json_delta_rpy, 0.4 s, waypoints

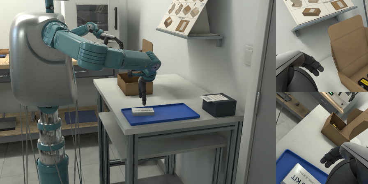R 400 -332 998, 0 0 -100, 26 97 0, 82, tips 15 -1 124, 21 95 125, 4 95 126. L 446 291 1113, 11 -47 -88, -93 27 -26, 80, tips 15 1 124, 21 -94 125, 4 -94 126. Base. Camera -84 -1526 1442, 34 89 -30, 93 -35 1

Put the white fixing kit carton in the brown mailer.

{"right": {"position": {"x": 0.1, "y": 0.1, "z": -36.5}, "grip": 0.74, "thumb": {"thumb_x": 0.0, "thumb_y": 5.0, "thumb_z": 0.0}, "index": {"index_x": 0.0, "index_y": -5.0, "index_z": 0.0}, "middle": {"middle_x": 0.0, "middle_y": -4.0, "middle_z": 0.0}}, "left": {"position": {"x": -0.2, "y": -0.1, "z": -0.2}, "grip": 0.84, "thumb": {"thumb_x": -0.1, "thumb_y": 0.0, "thumb_z": 0.0}, "index": {"index_x": 0.0, "index_y": -0.6, "index_z": 0.3}, "middle": {"middle_x": 0.0, "middle_y": 0.1, "middle_z": 0.0}}, "base": {"forward": -0.1, "left": 0.2, "turn_left": 0.0}}
